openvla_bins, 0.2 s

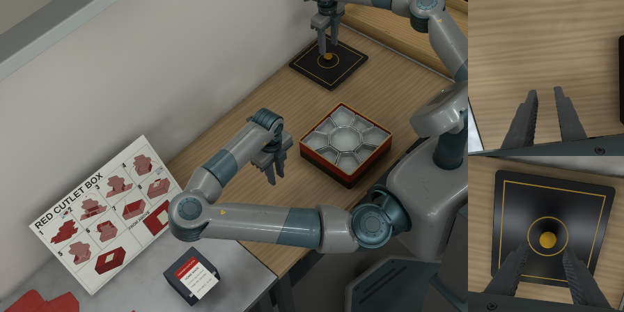R 346 -401 2035, 15 59 79, 72 -62 32, 53. L 128 64 1691, 15 58 80, 71 -62 32, 26. Base. Camera 2419, -15 -58 -80

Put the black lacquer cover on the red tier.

128 129 128 128 128 128 105 128 128 128 128 128 128 51 128 128 128
